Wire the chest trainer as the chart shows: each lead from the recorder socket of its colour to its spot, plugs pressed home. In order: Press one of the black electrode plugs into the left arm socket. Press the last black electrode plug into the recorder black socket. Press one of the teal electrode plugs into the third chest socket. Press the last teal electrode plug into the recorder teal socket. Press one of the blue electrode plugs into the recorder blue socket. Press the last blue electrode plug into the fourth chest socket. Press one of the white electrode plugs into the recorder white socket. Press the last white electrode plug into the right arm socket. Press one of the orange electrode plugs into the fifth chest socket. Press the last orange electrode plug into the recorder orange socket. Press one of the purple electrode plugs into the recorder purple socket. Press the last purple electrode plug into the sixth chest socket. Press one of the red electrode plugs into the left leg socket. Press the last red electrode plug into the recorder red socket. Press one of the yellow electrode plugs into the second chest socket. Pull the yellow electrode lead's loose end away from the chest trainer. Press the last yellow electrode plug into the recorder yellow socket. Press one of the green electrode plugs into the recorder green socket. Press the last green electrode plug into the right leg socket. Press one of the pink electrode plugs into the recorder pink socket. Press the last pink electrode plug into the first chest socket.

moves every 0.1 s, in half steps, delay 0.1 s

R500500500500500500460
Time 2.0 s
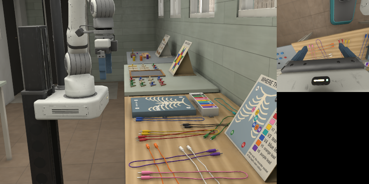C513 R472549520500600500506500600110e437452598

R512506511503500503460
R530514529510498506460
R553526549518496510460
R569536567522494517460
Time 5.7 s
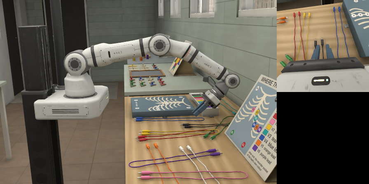C513 R562617604427568498497500600020e525528612

R457544494
R473538497
R487528499
R497516500
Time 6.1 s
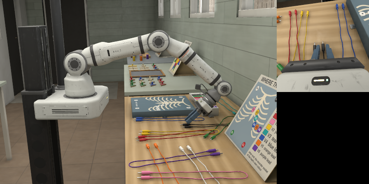C513 R555625603427568498497500600020e524526611

R500512500
R500510500
R500506500500500500480
hold
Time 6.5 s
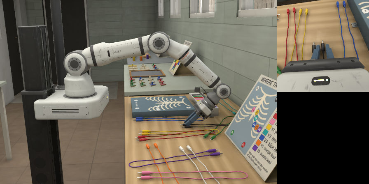C513 R555627603427568498497500600020e525528611

hold
hold
hold
hold
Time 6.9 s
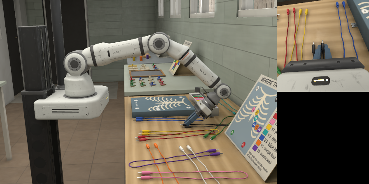C513 R555627603427568498497500600010e525528611

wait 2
R499480499
R499448499
R499406501
R497384503499498499500
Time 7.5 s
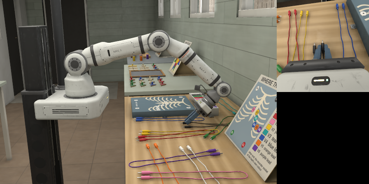C513 R555620603427568498497500600010e523520612

R501374511496496489500
R503382518494492479500
R505412534490488459500
R509446548491484444500
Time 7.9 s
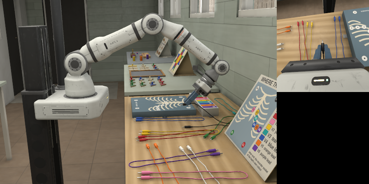C513 R555596606435576493493503600010e513497616

R512470556492482434500
R515478559497480431500
R515480561502482432500
R515480564506482433500
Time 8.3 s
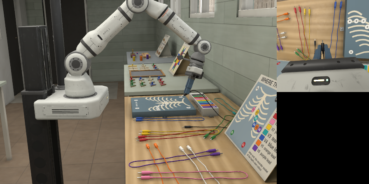C513 R558590617477596483484514598010e494474625

R517482566512482436500
R515482567516482437500
R515482567520484438500
R514484569523484441500
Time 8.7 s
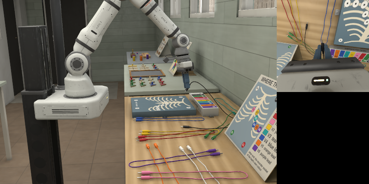C513 R561586631523597491479514597010e478463628

R513486570526486446500
R511492569530486451500
R508522560529488461500
R506558548524490470500
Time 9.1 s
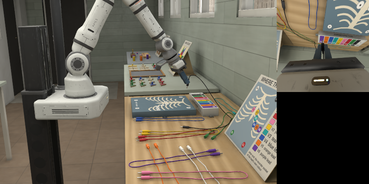C513 R564584645557582512473505596010e475461629

R506586527515494484500
R505594510508498491500
R501584501
R500566500499500499500
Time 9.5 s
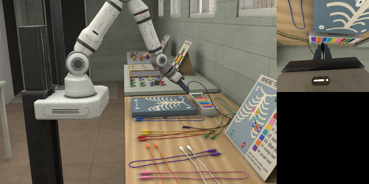C513 R564601650565573521469499595010e491472631

R501536499
R501514499
hold
hold
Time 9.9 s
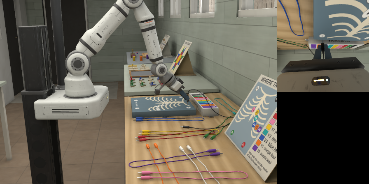C513 R564608650565573521469500595010e495476632

hold
R501508501
R506518502
R506522502
R503518500
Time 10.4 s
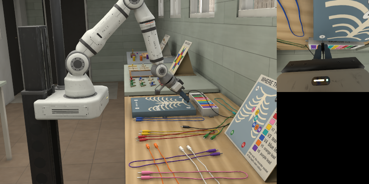C513 R565610650565573521469500595010e497478633

R500514500
R500514500
R500518500
R500516500
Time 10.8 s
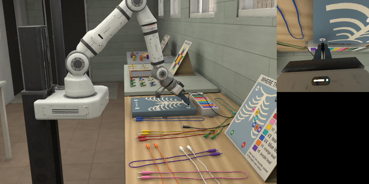C513 R565613650565573521469500595010e499480633

R499516499
hold
hold
R497502497
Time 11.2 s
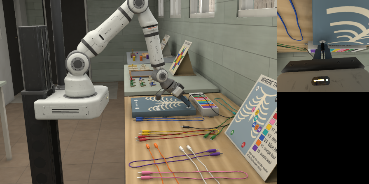C513 R565615651565573521469500595011e500482633

R497504497
R497508497
R499516499
R499518499
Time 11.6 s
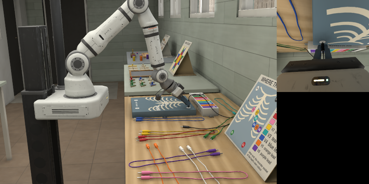C513 R565615650566572521469500595011e501482633

R499520499
hold
hold
hold
